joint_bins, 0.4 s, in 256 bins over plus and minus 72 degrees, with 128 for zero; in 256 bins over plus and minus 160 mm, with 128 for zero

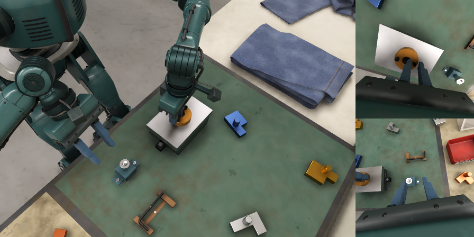R joints 59 42 -40 129 -126 108 53, 461 -176 153, 58 7 -81, 12 -99 0, 40. L joints 89 15 -80 79 87 -99 -109, 507 36 93, 0 0 -100, 14 -99 0, 17. Torso joints 333. Base. Camera 739 -323 746, -29 46 -84, 78 62 7

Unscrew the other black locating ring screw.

128 128 128 128 128 128 128 92 128 128 129 128 127 127 40 1 128 128 128 128
